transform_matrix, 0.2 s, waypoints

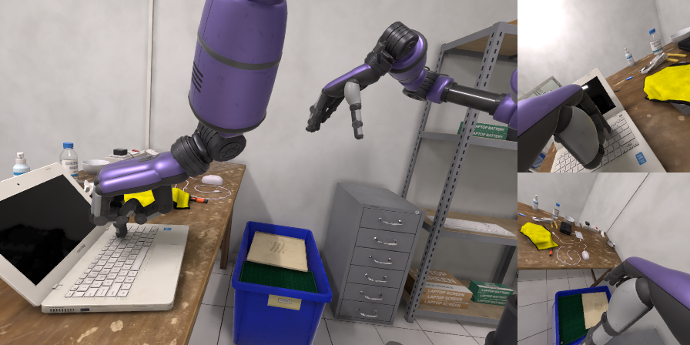R 659 67 333, 0 0 -100, 100 0 0, 168, tips 26 -19 216, 37 182 218, 7 183 219, -22 184 213, -49 181 180. L 774 753 42, 20 12 -97, -55 -81 -21, 0, tips 37 -77 140, 30 -85 218, 10 -77 130, -17 -70 116, -39 -68 104. Camera 172 932 350, 68 -70 -22, -69 -71 13
right matrix: 0.000 1.000 0.000 0.659 1.000 0.000 -0.001 0.067 -0.001 0.000 -1.000 0.333; gripper: 0.168; thumb: 0.026 -0.019 0.216; index: 0.037 0.182 0.218; middle: 0.007 0.183 0.219; ring: -0.022 0.184 0.213; little: -0.049 0.181 0.180
left matrix: 0.812 -0.548 0.203 0.774 -0.576 -0.809 0.120 0.753 0.098 -0.214 -0.972 0.042; gripper: 0.000; thumb: 0.037 -0.077 0.140; index: 0.030 -0.085 0.218; middle: 0.010 -0.077 0.130; ring: -0.017 -0.070 0.116; little: -0.039 -0.068 0.104

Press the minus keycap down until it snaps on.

right matrix: 0.000 1.000 0.001 0.660 1.000 0.000 -0.001 0.067 -0.001 0.001 -1.000 0.332
left matrix: 0.812 -0.549 0.197 0.772 -0.576 -0.809 0.117 0.752 0.095 -0.208 -0.973 0.045; thumb: 0.037 -0.078 0.140; index: 0.030 -0.084 0.218; little: -0.039 -0.068 0.105
